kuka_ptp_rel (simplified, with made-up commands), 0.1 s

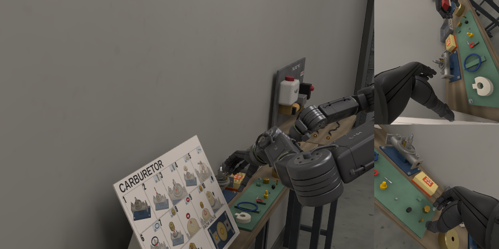R joints 48 62 -73 124 29 -64 66, 462 -209 75, 0 0 -100, 100 9 0, 35, tips 13 15 105, 18 63 106, 3 63 105, -10 63 102, -23 65 92. L joints 55 56 -76 124 28 -48 16, 498 127 127, 44 13 -89, -52 84 -14, 81, tips 13 10 103, 18 -89 104, 3 -90 105, -11 -90 102, -24 -88 86. Torso joints 857. Base. Camera 95 1419 661, 39 -88 -27, -91 -42 5

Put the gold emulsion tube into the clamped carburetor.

R: PTP_REL {A1 -0.21, A2 -0.09, A3 -0.07, A4 -0.19, A5 -0.28, A6 0.18, A7 0.08}
R: GRIP(23.5)
R: SET_little({little_x -0.1, little_y -1.5, little_z 0.0})
